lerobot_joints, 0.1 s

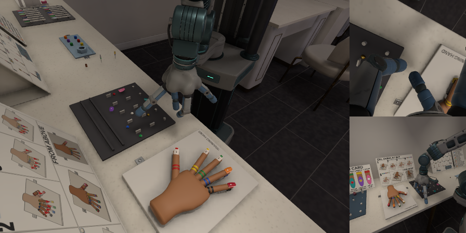R joints -7 -19 -1 133 0 47 -31, 467 136 85, 0 0 -100, 54 84 1, 12, tips 0 -15 157, 124 0 138, 0 16 157, -124 0 138. Torso joints 540. Base. Camera 860 379 510, -60 -38 -70, -61 79 9
{"j1.pos": -6.7, "j2.pos": -18.8, "j3.pos": -0.9, "j4.pos": 133.5, "j5.pos": -0.2, "j6.pos": 47.1, "j7.pos": -31.3, "grip.pos": 8, "thumb_x.pos": 0.0, "thumb_y.pos": -15.4, "thumb_z.pos": 157.3, "index_x.pos": 123.9, "index_y.pos": 0.0, "index_z.pos": 137.9, "middle_x.pos": 0.0, "middle_y.pos": 15.8, "middle_z.pos": 157.3, "ring_x.pos": -124.2, "ring_y.pos": 0.0, "ring_z.pos": 138.0, "t1.pos": 539.5, "forward.pos": 0.0, "left.pos": 0.0, "turn_left.pos": 0.0}

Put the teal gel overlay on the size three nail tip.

{"j1.pos": 1.6, "j2.pos": -23.3, "j3.pos": -4.4, "j4.pos": 137.7, "j5.pos": 0.1, "j6.pos": 46.7, "j7.pos": -53.4, "grip.pos": 7, "thumb_x.pos": 0.0, "thumb_y.pos": -14.7, "thumb_z.pos": 157.4, "index_x.pos": 123.3, "index_y.pos": 0.0, "index_z.pos": 138.4, "middle_x.pos": 0.0, "middle_y.pos": 15.9, "middle_z.pos": 157.4, "ring_x.pos": -124.3, "ring_y.pos": 0.0, "ring_z.pos": 137.5, "t1.pos": 539.5, "forward.pos": -0.1, "left.pos": 0.0, "turn_left.pos": 0.0}
